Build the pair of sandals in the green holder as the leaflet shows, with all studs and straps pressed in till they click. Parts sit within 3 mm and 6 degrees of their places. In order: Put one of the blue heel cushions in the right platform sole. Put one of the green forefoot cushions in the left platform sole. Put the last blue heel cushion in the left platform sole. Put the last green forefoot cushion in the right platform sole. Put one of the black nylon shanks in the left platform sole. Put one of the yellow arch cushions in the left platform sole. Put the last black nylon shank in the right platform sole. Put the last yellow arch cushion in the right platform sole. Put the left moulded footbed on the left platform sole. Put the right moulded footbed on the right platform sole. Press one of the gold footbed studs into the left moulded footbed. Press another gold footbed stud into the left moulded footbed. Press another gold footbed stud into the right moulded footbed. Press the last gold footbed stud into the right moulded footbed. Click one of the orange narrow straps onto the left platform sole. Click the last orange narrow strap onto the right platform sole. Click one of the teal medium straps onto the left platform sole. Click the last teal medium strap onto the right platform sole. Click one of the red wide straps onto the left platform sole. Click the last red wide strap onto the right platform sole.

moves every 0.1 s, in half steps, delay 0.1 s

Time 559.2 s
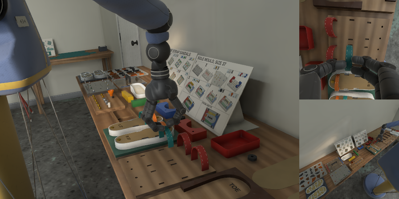C518 R502593461500600500406500466012t500481658i515515660m485516660e458463374

R463496609e556504563
R464496604e552506562
R470498589e545508557
R476500568
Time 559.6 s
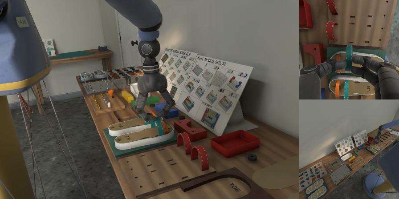C518 R496593480500600499406500466012t500481658i515515660m485516660e467463385

R487506539502502502500
R493516516
R497510505
hold
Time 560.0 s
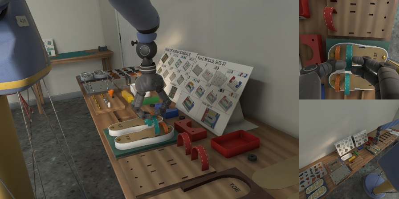C518 R493595487499600500406499467012t500481658i515515660m485516660e472465391

hold
hold
R498498502500498500500
hold
R498500502
